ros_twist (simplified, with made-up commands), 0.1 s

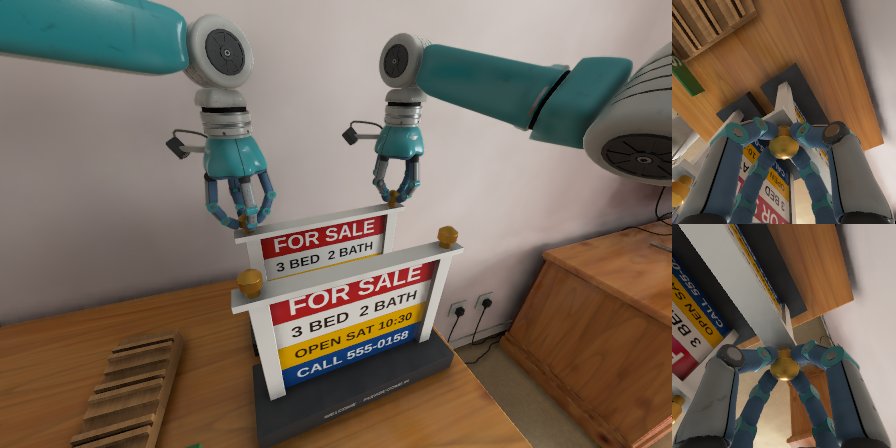R 575 -215 265, 0 0 -100, 44 -90 0, 21, tips 0 -17 122, 18 0 122, 0 18 122, -17 0 122. L 526 53 263, 0 0 -100, 92 38 0, 21, tips 0 16 122, 17 0 122, 0 -18 122, -18 0 122. Base. Head -12 29. Camera 165 -18 440, 86 -18 -48, -20 -98 0

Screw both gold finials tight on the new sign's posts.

right_twist: {linear: {x: 0.000, y: 0.000, z: 0.000}, angular: {x: 0.00, y: 0.02, z: -2.04}}
right_gripper: {position: 0.007}
right_thumb: {thumb_x: 0.000, thumb_y: 0.000, thumb_z: 0.000}
right_index: {index_x: 0.000, index_y: 0.000, index_z: 0.000}
right_middle: {middle_x: 0.000, middle_y: 0.000, middle_z: 0.000}
right_ring: {ring_x: 0.000, ring_y: 0.000, ring_z: 0.000}
left_twist: {linear: {x: 0.003, y: -0.004, z: 0.001}, angular: {x: -0.01, y: 0.00, z: -2.05}}
left_gripper: {position: 0.006}
left_thumb: {thumb_x: 0.000, thumb_y: 0.000, thumb_z: 0.000}
left_index: {index_x: 0.000, index_y: 0.000, index_z: 0.000}
left_middle: {middle_x: 0.000, middle_y: 0.000, middle_z: 0.000}
left_ring: {ring_x: 0.000, ring_y: 0.000, ring_z: 0.000}
cmd_vel: {linear: {x: 0.000, y: 0.000}, angular: {z: 0.00}}
head: {pan: 0.00, tilt: 0.00}
